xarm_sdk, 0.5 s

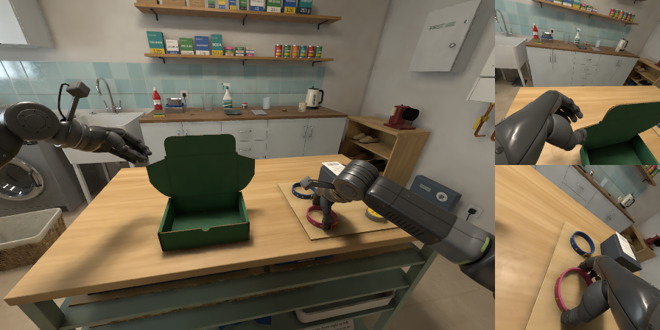R 631 -276 23, 0 0 -100, 99 -15 0, 84, tips 16 -2 125, 21 97 125, 3 98 125, -13 93 121, -28 93 108. L 682 247 218, 14 -70 -70, -98 -20 0, 20, tips 15 -29 124, 21 -64 126, 4 -64 125, -12 -65 122, -28 -67 110. Base. Head -4 16. Camera 184 -6 431, 89 -7 -45, -7 -100 1
right.set_servo_cartesian([630.5, -275.7, 22.9, -179.8, 0.3, 81.6])
right.set_gripper_position(747)
right.move_thumb(15.5, -1.7, 124.5)
right.move_index(21.1, 97.3, 125.3)
right.move_middle(3.5, 98.0, 125.2)
right.move_ring(-12.9, 92.8, 121.5)
right.move_little(-27.7, 92.7, 107.7)
left.set_servo_cartesian([681.8, 247.1, 217.7, 179.9, -45.2, -78.4])
left.set_gripper_position(180)
left.move_thumb(14.6, -28.8, 124.2)
left.move_index(21.0, -64.2, 125.5)
left.move_middle(4.1, -64.2, 124.9)
left.move_ring(-12.4, -65.3, 121.7)
left.move_little(-27.7, -66.5, 109.6)
base.move(0.0, 0.0, 0.0)
head.move(-3.9, 16.0)

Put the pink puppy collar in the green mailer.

right.set_servo_cartesian([630.8, -274.7, 63.9, -180.2, 0.3, 82.4])
right.set_gripper_position(619)
right.move_thumb(15.5, 30.0, 123.4)
right.move_index(20.1, 78.1, 126.2)
right.move_middle(4.4, 86.9, 125.2)
right.move_ring(-12.5, 88.9, 121.6)
right.move_little(-27.9, 93.1, 107.4)
left.set_servo_cartesian([681.7, 247.0, 217.8, 179.9, -45.2, -78.4])
left.set_gripper_position(184)
left.move_thumb(14.6, -28.1, 124.1)
left.move_index(20.9, -64.4, 125.6)
left.move_middle(4.1, -63.8, 124.8)
left.move_ring(-12.4, -65.2, 121.7)
left.move_little(-27.6, -66.4, 109.5)
